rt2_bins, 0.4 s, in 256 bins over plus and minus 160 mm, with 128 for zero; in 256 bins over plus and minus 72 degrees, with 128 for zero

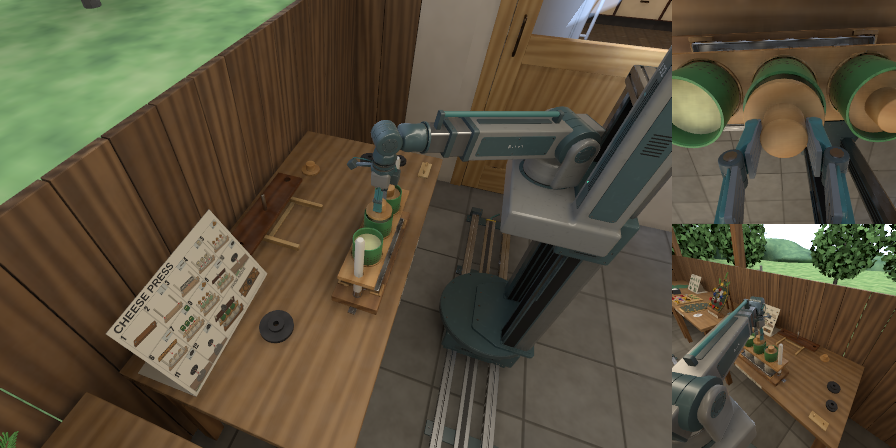R 507 260 260, 0 0 -100, -1 -100 0, 39. Base. Camera 339 1064 1030, 25 -64 -73, -94 -35 -1

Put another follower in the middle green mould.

0 128 128 110 128 128 128 179 128 128 128
